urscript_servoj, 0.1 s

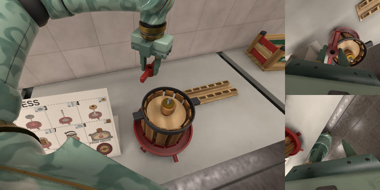R joints 132 70 -127 124 -111 99 -160, 368 -329 1105, 0 0 -100, -1 -100 0, 60. L joints 106 39 -92 108 137 -113 103, 431 155 1145, 0 0 -100, -6 -100 0, 35. Torso joints 404. Base. Head 25 52. Camera 113 32 1434, 56 26 -79, 43 -90 0
servoj([2.3020, 1.2220, -2.2245, 2.1654, -1.9351, 1.7204, -2.7989]) # right
rq_move(116) # right
servoj([1.8500, 0.6762, -1.6039, 1.8926, 2.3928, -1.9710, 1.8038]) # left
rq_move(173) # left
set_torso([0.404])
set_base([0.000, 0.000, 0.0000])
set_head([0.4436, 0.9062])

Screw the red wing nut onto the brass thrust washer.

servoj([2.3022, 1.2233, -2.2246, 2.1655, -1.9350, 1.7199, -2.7996]) # right
servoj([1.8319, 0.5555, -1.5618, 1.9515, 2.4071, -1.9700, 1.6815]) # left
rq_move(196) # left
set_base([0.000, 0.000, 0.0002])
set_head([0.4410, 0.9062])
